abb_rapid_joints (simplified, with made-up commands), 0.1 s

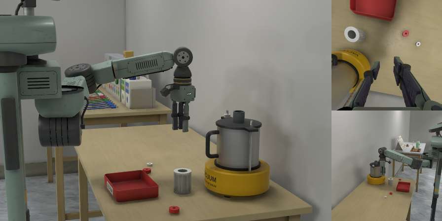R joints -80 103 78 94 76 102 149, 663 273 188, -1 0 -100, -25 97 0, 36. Torso joints 611. Base. Camera 153 -1314 557, 27 95 -19, 96 -27 0
MoveAbsJ [-80.5,102.8,77.6,94.1,76.0,101.5,149.3], v10, fine, tool0;
g_MoveTo 35.7;
Set_torso [611.0];
Set_base [0.0,0.0,0.0];

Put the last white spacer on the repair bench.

MoveAbsJ [-73.3,105.8,76.9,86.5,74.4,103.8,149.1], v400, fine, tool0;
Set_base [-0.1,0.0,0.0];
